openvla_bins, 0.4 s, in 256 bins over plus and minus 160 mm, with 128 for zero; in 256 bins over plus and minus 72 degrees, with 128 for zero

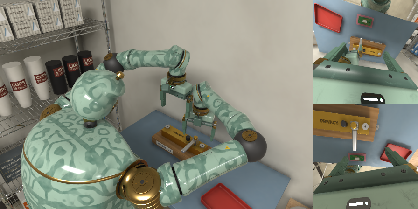R 178 129 989, 1 84 54, 92 20 -33, 108. L 73 16 902, 1 84 55, -74 -36 56, 110. Base. Camera 1714, -1 -84 -55

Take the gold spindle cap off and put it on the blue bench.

134 126 176 129 146 139 85 128 128 128 128 128 128 255 128 128 128
